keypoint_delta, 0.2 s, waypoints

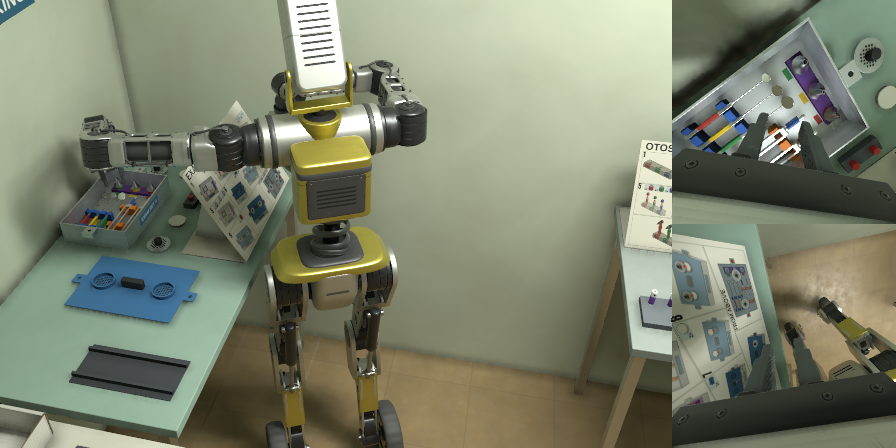R -147 1084 1750, 0 100 0, 98 0 -18, 26. L -667 1175 1768, -2 97 25, 88 -10 47, 40. Base. Camera 2105, -1 61 79, 100 1 0

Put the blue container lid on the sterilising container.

R500500500505500500496500501 L517507411516501488533508465 B500500500
